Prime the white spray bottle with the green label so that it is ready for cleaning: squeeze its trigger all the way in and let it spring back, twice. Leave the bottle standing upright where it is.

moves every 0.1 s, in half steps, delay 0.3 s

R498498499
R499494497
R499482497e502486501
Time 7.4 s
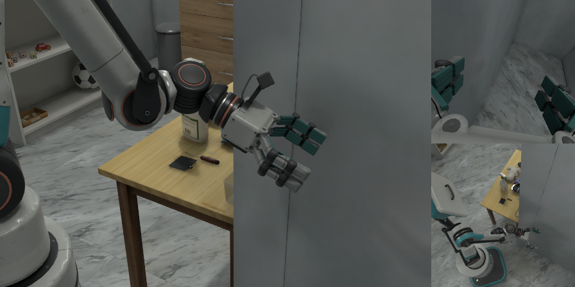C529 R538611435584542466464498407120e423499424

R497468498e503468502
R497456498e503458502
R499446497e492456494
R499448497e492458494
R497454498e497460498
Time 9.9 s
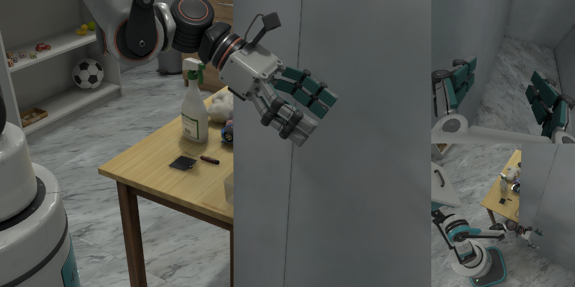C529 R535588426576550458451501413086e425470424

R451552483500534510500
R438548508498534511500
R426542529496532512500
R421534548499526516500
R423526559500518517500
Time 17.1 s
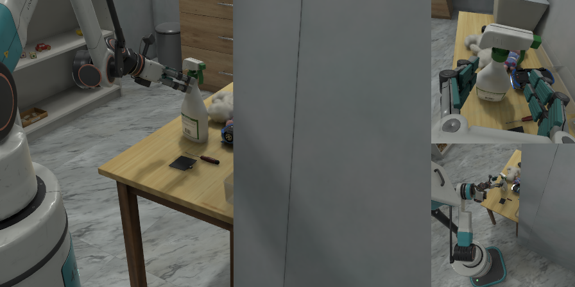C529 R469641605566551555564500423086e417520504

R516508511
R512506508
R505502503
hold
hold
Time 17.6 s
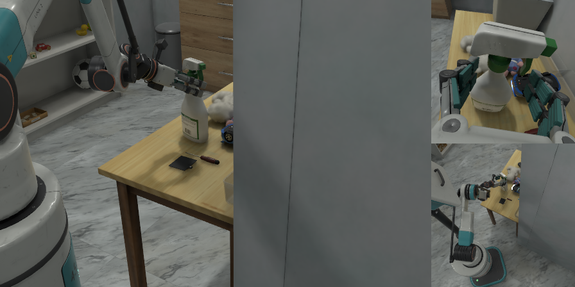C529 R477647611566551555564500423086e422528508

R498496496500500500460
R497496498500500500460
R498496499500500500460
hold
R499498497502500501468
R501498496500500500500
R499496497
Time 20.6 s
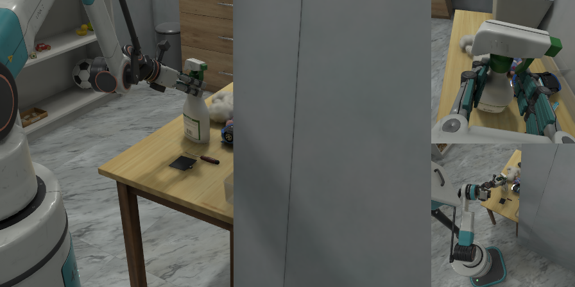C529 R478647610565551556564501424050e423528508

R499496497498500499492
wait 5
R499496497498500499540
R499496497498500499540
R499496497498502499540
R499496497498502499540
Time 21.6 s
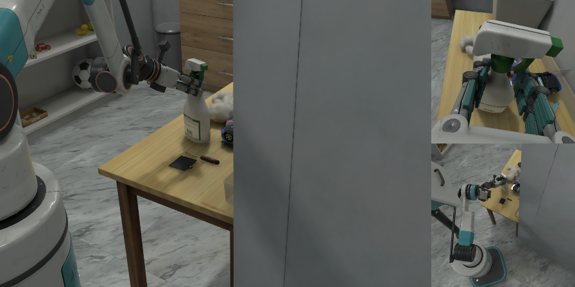C529 R478647610565551556565501424049e423528508

R497496501498500499539
hold
hold
R498496496
R496494495
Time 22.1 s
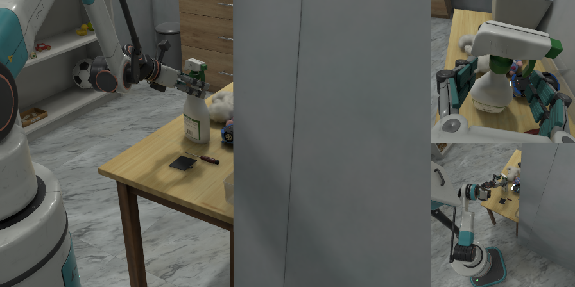C529 R478647610566552555564500423092e423528508

R486486485
R471474475
R456462462
R447456454
R445454450
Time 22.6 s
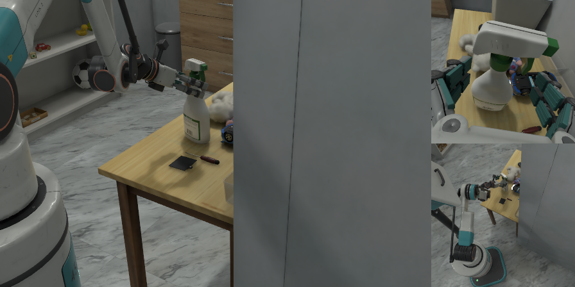C529 R476646608566552555564500423105e422527507

R444454451
R450460456
R461466466
R479480481
R493492493
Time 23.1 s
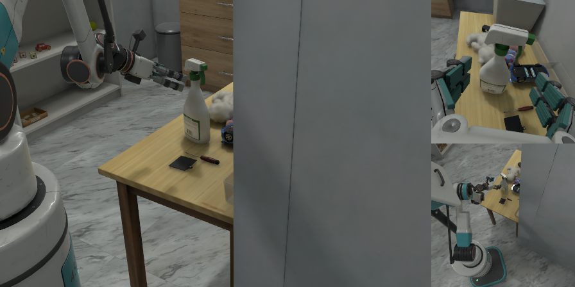C529 R461634596566552555564500423105e414513501

hold
hold
hold
hold
R498496499
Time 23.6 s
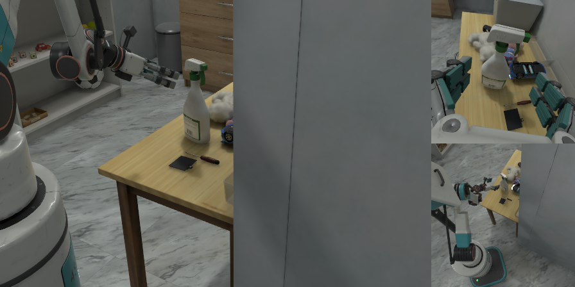C529 R457631592566552555564500423105e411508498

hold
hold
hold
hold
hold
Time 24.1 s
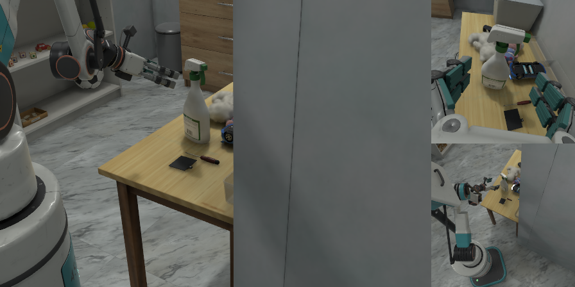C529 R457631593566552555564500423105e411508498

hold
hold
hold
hold
hold
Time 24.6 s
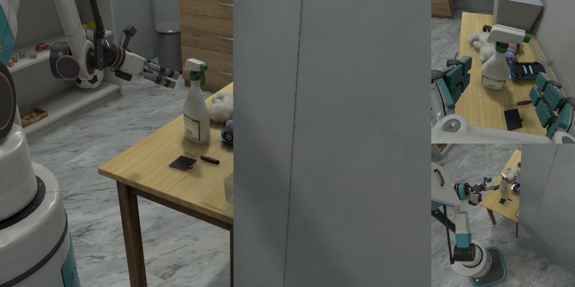C529 R457631593566552555564500423105e411508498

done
